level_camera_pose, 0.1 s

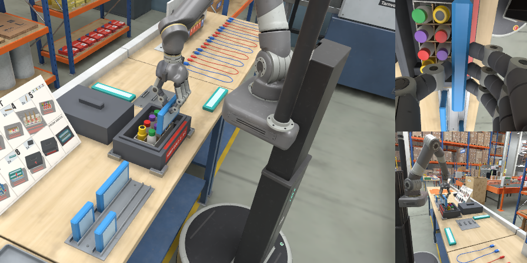R -15 740 1105, 4 100 -2, 92 -4 -38, 16, tips 0 -23 175, 30 16 178, 0 17 178, -30 17 178. Base. Camera 965, 7 61 79, 99 -12 0
R496685526504600498592496462016t500500500i500500500m500500500r500500500 B500500500

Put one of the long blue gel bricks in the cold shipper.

R496687526505600498592495462002t500518493i500487495m500490497r500490497
